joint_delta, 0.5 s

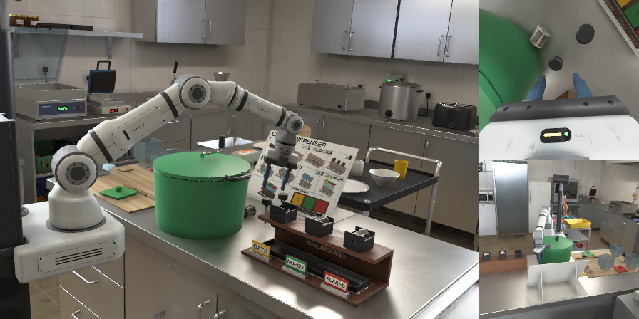R joints 12 52 60 4 78 111, 707 -121 149, -16 10 -98, 81 -55 -19, 54. Torso joints 589. Base. Camera -387 -1312 641, 60 76 -25, 79 -61 5

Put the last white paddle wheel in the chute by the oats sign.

R432578413506583844500 B500500500
